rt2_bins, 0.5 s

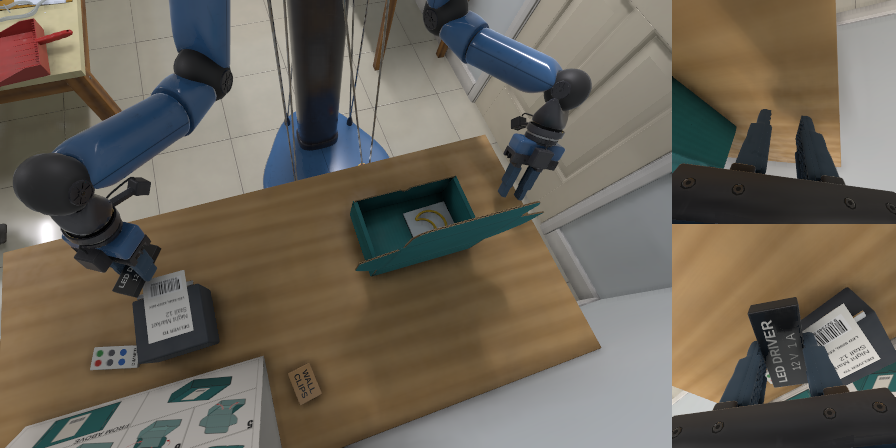R 498 -516 110, 22 -9 -97, 50 86 4, 39. L 533 271 46, 51 -30 -81, 46 89 -4, 28. Base. Camera 720 -248 699, -32 16 -93, 30 95 6

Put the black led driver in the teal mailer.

0 125 221 136 126 126 150 175 128 128 128 128 128 128 179 128 128 128
